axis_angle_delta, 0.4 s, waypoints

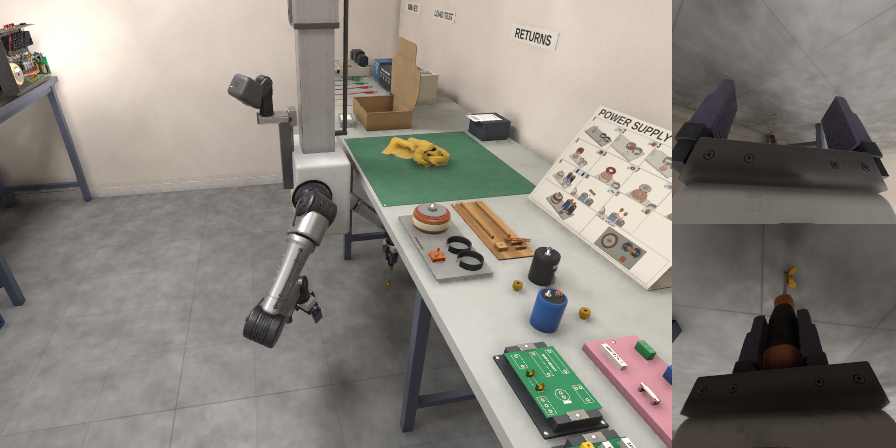R -407 -291 165, 0 0 -100, -32 95 0, 29. L 69 134 280, -24 -19 -95, 62 -78 0, 94. Base. Camera 191 1364 1429, -16 -84 -52, -98 19 0

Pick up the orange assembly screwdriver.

right position: 0.2 1.1 0.1; gripper: 0.0
left position: 0.0 0.0 0.0
base: 0.0 0.0 0.0
